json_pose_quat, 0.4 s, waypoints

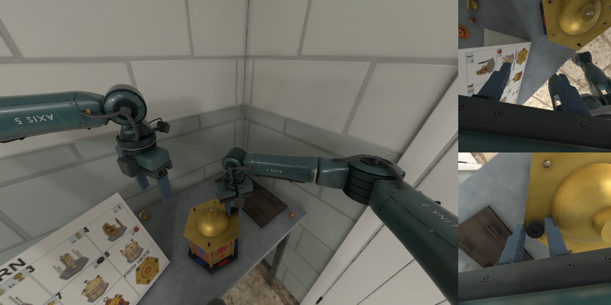R 484 -47 153, 0 1 -100, -28 96 1, 30. L 414 158 334, 0 1 -100, -52 -85 -1, 68. Base. Camera 119 -6 618, 85 -6 -53, -7 -100 0
{"right": {"position": [0.484, -0.047, 0.153], "rotation": [0.002, 0.141, -0.990, -0.003], "gripper": 0.030}, "left": {"position": [0.414, 0.158, 0.334], "rotation": [0.004, -0.962, 0.272, 0.000], "gripper": 0.068}, "base": [0.000, 0.000, 0.000]}

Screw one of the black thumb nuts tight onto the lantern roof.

{"right": {"rotation": [0.002, -0.263, -0.965, 0.000], "gripper": 0.013}}
